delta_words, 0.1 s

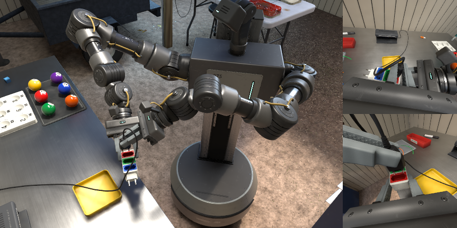R -138 703 537, 20 50 -84, -97 1 -23, 41. L -140 622 533, -82 53 -20, -24 0 97, 13. Camera 1696, 0 69 72, 100 0 0

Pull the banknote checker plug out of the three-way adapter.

R left 2 away 2 ccw 1 close 10 L right 1 near 1 tipaway 1 close 13
